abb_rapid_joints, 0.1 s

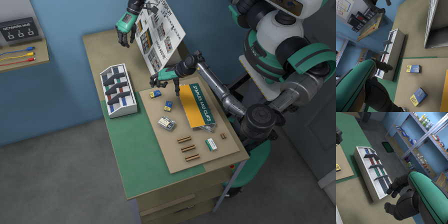R joints 124 64 -123 89 113 -47 -17, 570 -320 1049, 1 1 -100, 85 53 1, 17, tips 15 31 124, 23 63 125, 7 63 125, -10 40 66, -21 38 59. L joints 89 27 -89 107 54 -66 37, 484 -47 993, 15 14 -98, -70 72 -1, 96, tips 15 12 123, 24 -104 125, 7 -106 125, -10 -40 66, -21 -39 60. Torso joints 292. Base. Camera 756 674 1926, -21 -53 -82, -94 34 3
T_ROB_R: MoveAbsJ [123.7,64.4,-123.4,88.6,112.6,-47.2,-16.7], vmax, fine, tool0;
T_ROB_R: g_MoveTo 17.4;
T_ROB_R: Set_thumb [14.7,30.8,124.1];
T_ROB_R: Set_index [23.3,63.2,125.4];
T_ROB_R: Set_middle [6.5,63.2,125.4];
T_ROB_R: Set_ring [-9.8,40.1,65.9];
T_ROB_R: Set_little [-21.3,38.5,59.1];
T_ROB_L: MoveAbsJ [89.2,27.3,-89.1,107.2,53.5,-65.5,37.2], vmax, fine, tool0;
T_ROB_L: g_MoveTo 96.0;
T_ROB_L: Set_thumb [14.8,12.2,122.8];
T_ROB_L: Set_index [23.6,-104.1,124.9];
T_ROB_L: Set_middle [6.6,-106.4,124.8];
T_ROB_L: Set_ring [-9.6,-39.8,65.6];
T_ROB_L: Set_little [-21.4,-38.7,59.5];
Set_torso [291.9];
Set_base [0.0,0.0,0.0];

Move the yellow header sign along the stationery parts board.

T_ROB_R: MoveAbsJ [123.5,64.4,-123.5,88.6,112.6,-47.0,-16.7], vmax, fine, tool0;
T_ROB_R: g_MoveTo 17.9;
T_ROB_R: Set_thumb [14.7,30.5,124.1];
T_ROB_R: Set_index [23.5,63.0,125.4];
T_ROB_R: Set_middle [6.5,63.2,125.3];
T_ROB_R: Set_ring [-9.8,40.3,65.5];
T_ROB_R: Set_little [-20.8,38.7,58.6];
T_ROB_L: MoveAbsJ [88.8,29.3,-89.2,116.8,49.8,-76.2,55.9], vmax, fine, tool0;
T_ROB_L: Set_thumb [14.8,12.3,122.7];
T_ROB_L: Set_index [24.1,-105.1,124.8];
T_ROB_L: Set_middle [6.6,-106.2,124.8];
T_ROB_L: Set_ring [-9.7,-39.9,65.6];
T_ROB_L: Set_little [-21.2,-38.6,59.5];
Set_torso [293.5];
Set_base [0.0,-0.2,0.0];
